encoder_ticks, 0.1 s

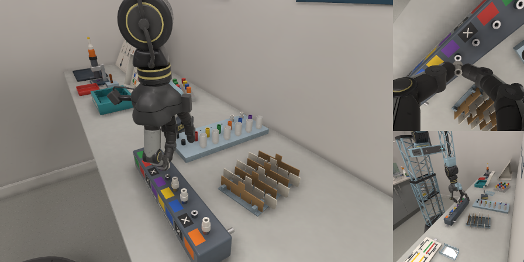R joints 22 66 2 117 1 -4 -71, 529 -160 119, 3 3 -100, 67 74 4, 6, tips 0 -16 175, 30 95 176, 0 13 177, -30 94 176. Torso joints 858. Base. Camera 405 -584 434, 37 78 -50, 90 -44 -2
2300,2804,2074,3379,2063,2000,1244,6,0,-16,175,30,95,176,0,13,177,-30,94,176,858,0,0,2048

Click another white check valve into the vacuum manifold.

2296,2811,2073,3370,2064,2008,1246,0,0,-5,171,30,95,176,0,-5,169,-30,94,176,858,0,0,2048
